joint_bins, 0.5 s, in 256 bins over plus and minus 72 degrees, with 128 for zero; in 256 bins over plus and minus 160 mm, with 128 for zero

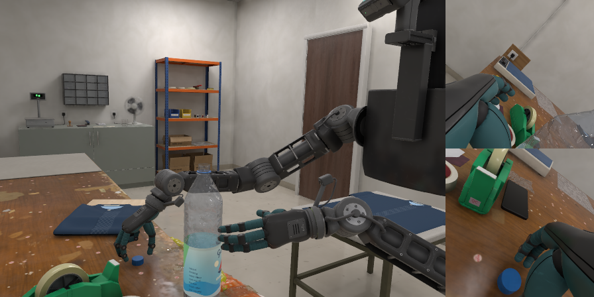R joints 40 34 -24 64 39 -59 3, 697 -405 29, 0 1 -100, 100 0 0, 56, tips 15 12 124, 24 82 125, 6 82 125, -10 40 66. L joints 23 17 -43 112 -5 -41 114, 571 -67 218, 38 -90 -21, -92 -39 0, 96, tips 15 26 115, 21 -119 116, 4 -119 118, -13 -120 113. Torso joints 310. Camera 954 491 479, -51 -85 -15, -86 51 2

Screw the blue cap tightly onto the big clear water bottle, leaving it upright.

126 128 128 128 127 130 128 149 128 128 128 128 128 128 128 128 128 128 128 128 128 128 128 128 128 128 128 255 128 128 128 128 128 128 128 128 128 128 128 128 128
